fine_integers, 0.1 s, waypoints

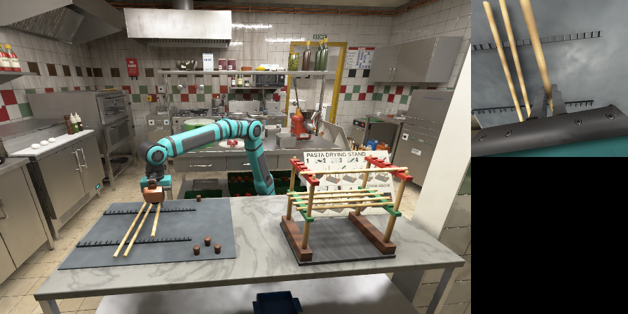R 326 -718 105, -1 0 -100, 22 98 0, 11. Base. Camera 1146 -754 589, -85 40 -34, 42 91 0
32550,-71833,10517,-3440,-31168,67,1083,0,0,0

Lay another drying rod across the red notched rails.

37674,-63229,18020,777,-31372,-47,590,68,-72,-1
